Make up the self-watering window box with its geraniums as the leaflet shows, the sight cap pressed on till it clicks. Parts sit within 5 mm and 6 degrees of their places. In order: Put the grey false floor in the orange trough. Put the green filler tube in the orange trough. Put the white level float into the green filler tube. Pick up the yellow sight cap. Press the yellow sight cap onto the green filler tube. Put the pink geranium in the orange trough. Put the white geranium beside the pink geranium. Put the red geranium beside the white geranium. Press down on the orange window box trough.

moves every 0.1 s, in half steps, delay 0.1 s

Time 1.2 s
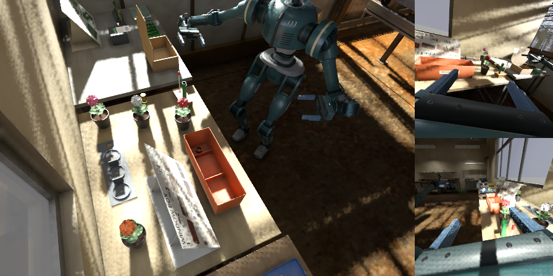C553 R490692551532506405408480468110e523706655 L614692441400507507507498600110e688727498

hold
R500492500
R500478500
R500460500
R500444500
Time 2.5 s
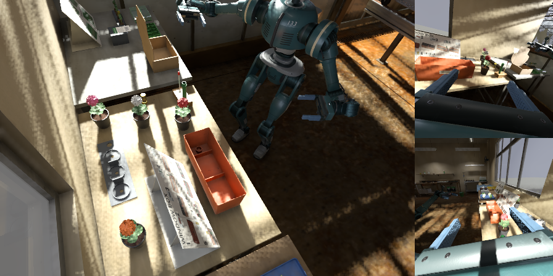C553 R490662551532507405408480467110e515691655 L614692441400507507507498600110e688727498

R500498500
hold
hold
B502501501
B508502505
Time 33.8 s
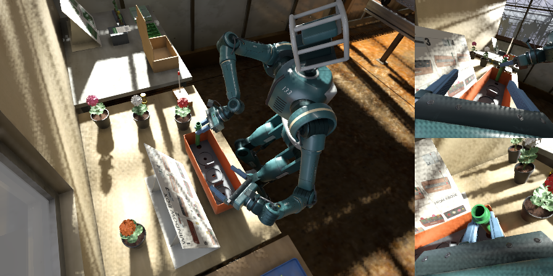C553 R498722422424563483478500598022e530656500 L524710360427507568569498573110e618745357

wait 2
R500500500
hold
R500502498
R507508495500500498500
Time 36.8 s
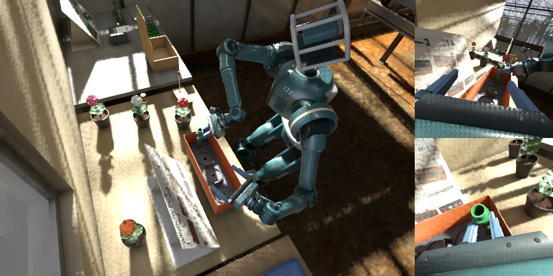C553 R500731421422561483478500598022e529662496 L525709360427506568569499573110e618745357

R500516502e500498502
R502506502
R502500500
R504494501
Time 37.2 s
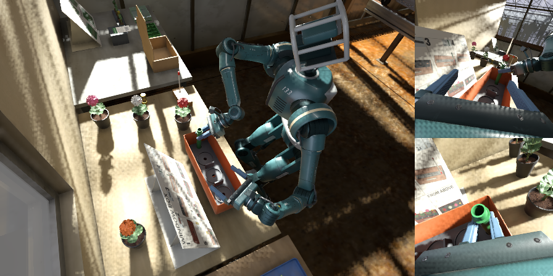C553 R500731421424563483478500598022e530661497 L524710360427507568569498573110e618745357

R502496500
R500506500
R500516500
R500520500
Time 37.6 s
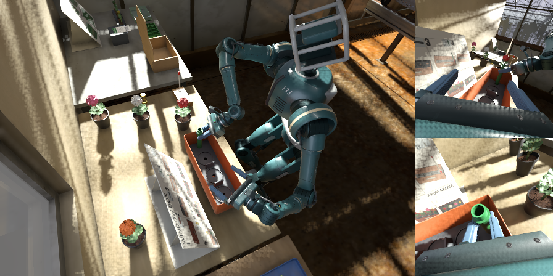C553 R500731421425564483478500598022e529661497 L524709360427507568569499573110e618745357

R500530500
R498540500
R500542500
hold
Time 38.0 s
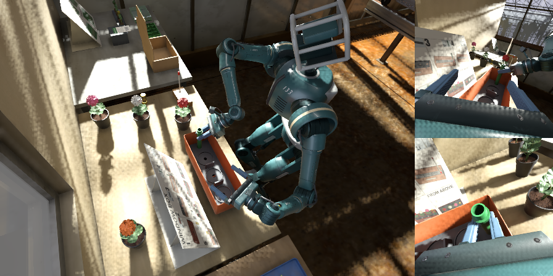C553 R500731421423561483479500598022e529662496 L525709360427507568569499573110e618745357

hold
R504532503
R502524502
R502514500
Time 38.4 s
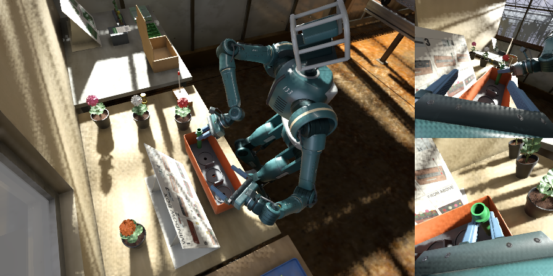C553 R499731421423561483479500598022e529662496 L524710360427507568569499573110e618745357

R502504500
R502498500
R502492500
R500496500e502492500
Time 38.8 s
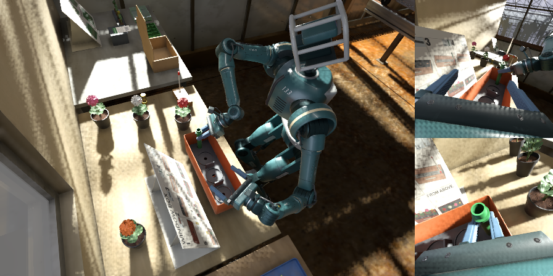C553 R499731421425563483478500598022e529661497 L524710360427507568569498573110e618745357

R500506500e503496492
R500516500
R500520500
R500528500
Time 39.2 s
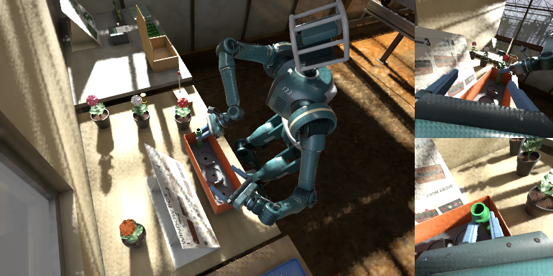C553 R499731421425564483478500598022e530661497 L524709360427507568569499573110e618745357

R500538500
hold
hold
R504530503
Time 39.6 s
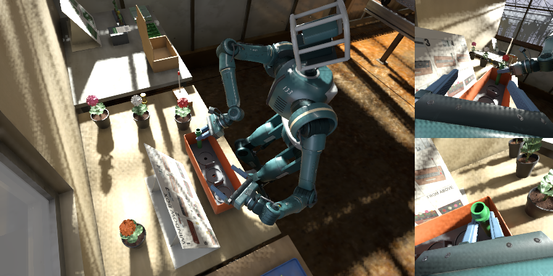C553 R499731421423561483479500598022e530662496 L524709360427507568569499573110e618745357

R504522503
R504512503
R506504503
R506496503
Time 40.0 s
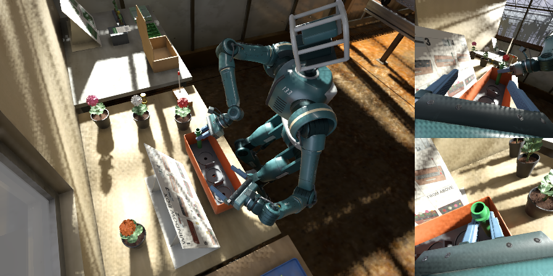C553 R499731421424562482478501598022e529662497 L524710360427507568569498573110e618745357

R504490503
R502496502
R502508500
R500516500
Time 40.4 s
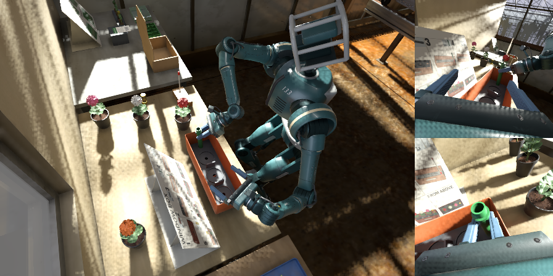C553 R499730422425563483478501598022e529661498 L524710360427507568569498573110e618745357

R500520500
R500526502
R500536502
R500538502
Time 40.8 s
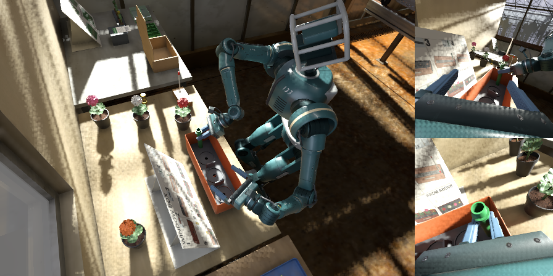C553 R500731421424563483478500598022e529662497 L524709360427507568569499573110e618745357

hold
hold
hold
R506528501
R506520501
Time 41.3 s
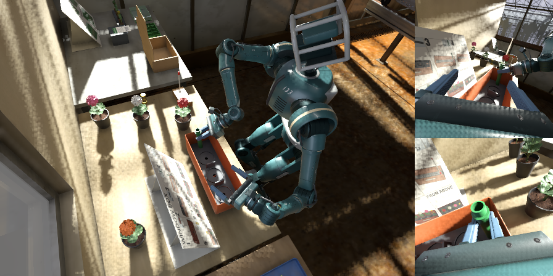C553 R499731421423561483478500598022e529663497 L524709360427507568569499573110e618745357

R506510499e502494498
R506500499
R509494497
R505488497
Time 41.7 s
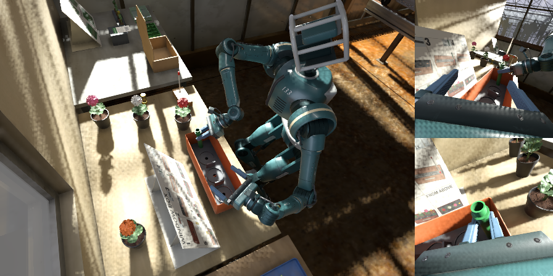C553 R499731421424563483478500598022e530661497 L524710360427507568569498573110e618745357

R500494498
R500506500
R500516500
R500522500
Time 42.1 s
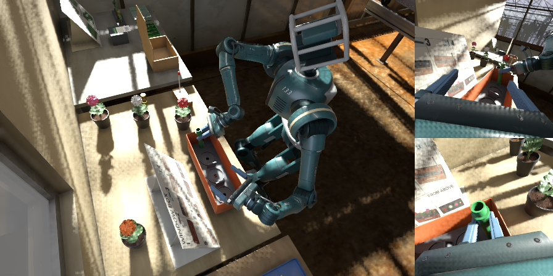C553 R500731421425564483478500598022e530661497 L524709360427507568569499573110e618745357

R500526500
R500534500
R502536500
hold
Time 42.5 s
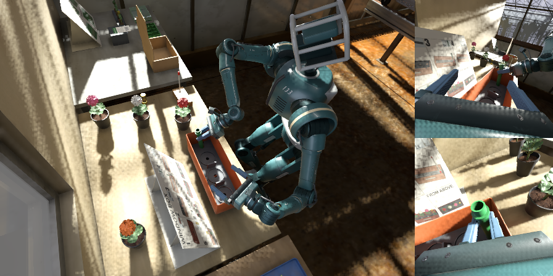C553 R499732421423562483479501598022e529662496 L524709360427507568569499573110e618745357

hold
R504522499501500496500
R500508500500500498500
R498494500
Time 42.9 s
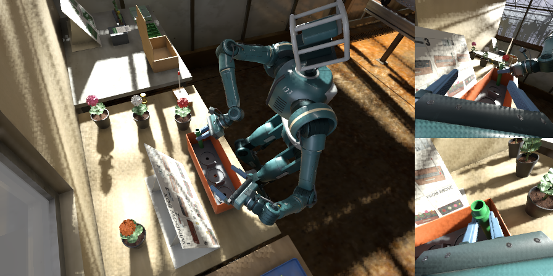C553 R499732421423561483479501598021e529662496 L524710360427507568569498573110e618745357

R496482499
R496470499e506478503
R498470500500500502500
R500476502499500508500
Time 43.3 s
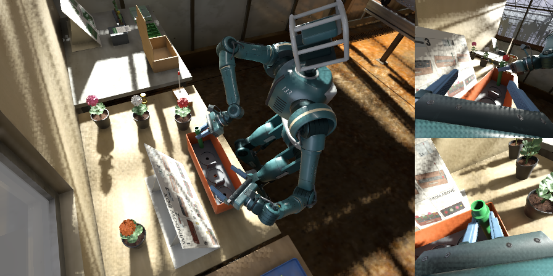C553 R498727421423562483479501598021e530660497 L524709360427507568569499573110e618745357

R501482506498500512500
R503486507498500514500
R505488507498500514500
R503492505498500512500
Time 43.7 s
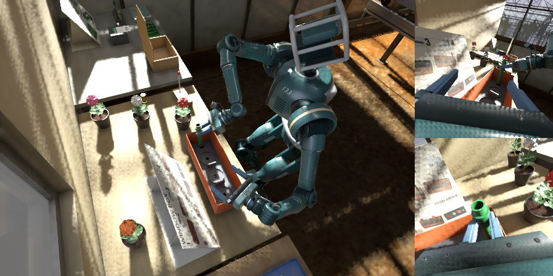C553 R499723422418553481478501598021e531657498 L524710360427507568569499573110e618745357

R503494505500500510500
hold
R502500500500500502500
R500500500
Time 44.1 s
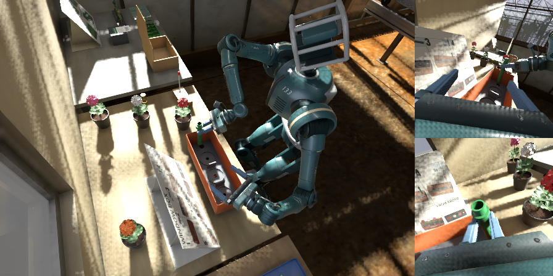C553 R499722423415549481478500598021e531657497 L524710360427507568569498573110e618745357

hold
hold
R507508495
R514516492
R513518494
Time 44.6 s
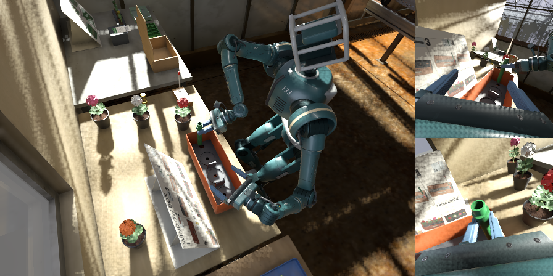C553 R500723423415549481478500598021e531657496 L524710360427507568569498573110e618745357

R507516497
R502514498
R500512500
R500512500
